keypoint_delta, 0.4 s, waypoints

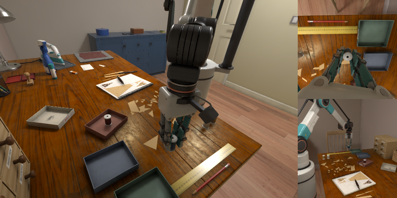R 79 309 286, 0 100 0, -94 0 -34, 25. Camera 425, 2 53 85, 100 -5 0

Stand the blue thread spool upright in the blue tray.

R348515491494500481501499516
